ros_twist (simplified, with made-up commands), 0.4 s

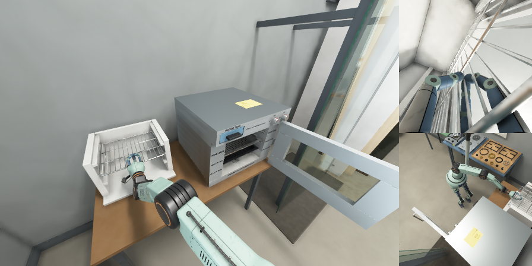R 776 380 193, 97 21 10, -10 -2 100, 1, tips 0 -13 145, 4 4 145, -5 4 144. Base. Head -17 33. Camera 60 184 769, 80 -25 -55, -30 -95 0

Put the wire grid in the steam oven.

twist: {linear: {x: 0.001, y: 0.000, z: 0.007}, angular: {x: 0.02, y: -0.10, z: 0.00}}
gripper: {position: 0.050}
thumb: {thumb_x: 0.000, thumb_y: 0.000, thumb_z: 0.000}
index: {index_x: 0.000, index_y: 0.000, index_z: 0.000}
middle: {middle_x: 0.000, middle_y: 0.000, middle_z: 0.000}
cmd_vel: {linear: {x: 0.000, y: 0.000}, angular: {z: 0.000}}
head: {pan: 0.00, tilt: 0.00}
